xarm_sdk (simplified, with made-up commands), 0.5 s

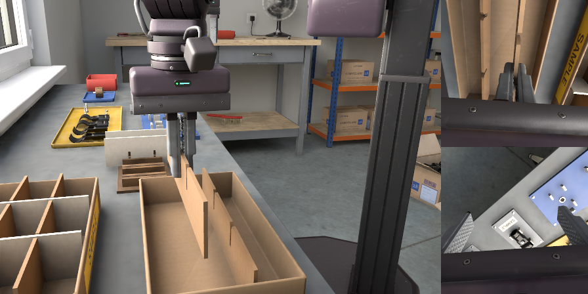R 442 27 232, 0 0 -100, 0 100 0, 110. L 147 727 122, 0 0 -100, 80 61 -1, 3. Base. Camera -74 1130 298, 37 -88 -31, -92 -39 1
right.set_servo_cartesian([442.1, 27.2, 232.3, -179.9, -0.1, -180.0])
right.set_gripper_position(850)
left.set_servo_cartesian([147.3, 727.1, 121.9, -179.7, 0.0, 127.3])
left.set_gripper_position(25)
base.move(0.0, 0.0, 0.0)

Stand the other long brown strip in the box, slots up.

right.set_servo_cartesian([442.3, 26.9, 232.2, -179.9, -0.1, -180.0])
left.set_servo_cartesian([143.2, 731.2, 118.4, -179.7, 0.0, 125.7])
left.set_gripper_position(3)
base.move(-0.1, -0.1, 0.0)
